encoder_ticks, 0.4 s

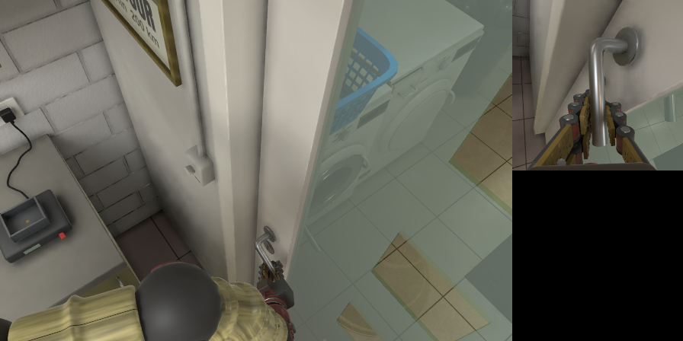R joints 39 -11 95 81 -81 -47 -16, 482 -104 990, 67 38 -63, 72 -53 45, 13. Torso joints 420. Camera 102 -267 2096, 47 28 -84, 53 -84 2
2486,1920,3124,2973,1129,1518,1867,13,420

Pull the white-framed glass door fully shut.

2418,1799,3102,3070,1181,1686,1834,0,420
